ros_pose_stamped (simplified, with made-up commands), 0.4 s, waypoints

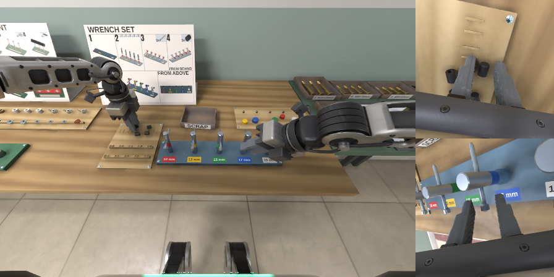R 370 -118 81, 35 50 -79, -1 -85 -53, 28. L 526 281 20, -1 0 -100, 100 -5 -1, 25. Base. Head 0 50. Camera 117 0 425, 64 0 -77, 0 -100 0
right_pose: {position: {x: 0.3699, y: -0.1185, z: 0.0813}, orientation: {x: -0.945, y: 0.053, z: -0.170, w: 0.273}}
right_gripper: {position: 0.0284}
left_pose: {position: {x: 0.5261, y: 0.2805, z: 0.0200}, orientation: {x: -0.724, y: -0.690, z: 0.001, w: 0.003}}
left_gripper: {position: 0.0254}
base: {forward: 0.0000, left: 0.0000, turn_left: 0.000}
head: {pan: 0.000, tilt: 0.871}

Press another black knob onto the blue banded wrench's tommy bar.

right_pose: {position: {x: 0.3697, y: -0.1186, z: 0.0814}, orientation: {x: -0.946, y: 0.053, z: -0.167, w: 0.271}}
right_gripper: {position: 0.0004}
left_pose: {position: {x: 0.5261, y: 0.2807, z: 0.0204}, orientation: {x: -0.724, y: -0.690, z: 0.001, w: 0.002}}
left_gripper: {position: 0.0004}
